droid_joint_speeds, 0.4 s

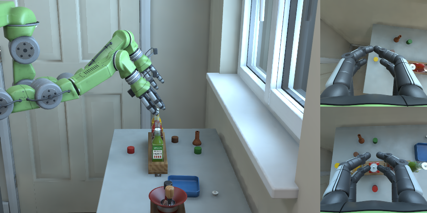R joints -50 43 35 34 8 -95 150, 610 292 194, 60 18 -78, 28 -96 0, 12, tips 18 -14 147, 18 14 147, -18 16 147, -18 -16 147. L joints 37 -3 80 56 49 -118 119, 550 509 239, 56 24 -79, 39 -92 0, 0, tips 18 6 145, 18 -7 145, -18 -24 147, -18 24 147. Torso joints 622. Base. Camera 1005 -1178 719, -24 92 -32, 97 26 1

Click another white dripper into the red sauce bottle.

[0.01, 0.01, -0.04, -0.01, -0.02, 0.06, -0.02, 0.91, 0.000, 0.000, 0.000, 0.000, 0.000, 0.000, 0.000, -0.002, 0.000, 0.000, 0.003, -0.003, 0.00, 0.00, 0.00, 0.00, 0.00, 0.00, 0.00, 1.00, 0.000, 0.000, 0.000, 0.000, 0.000, 0.000, 0.000, 0.000, 0.000, 0.000, 0.000, 0.000, 0.000, 0.000, 0.000, 0.000]
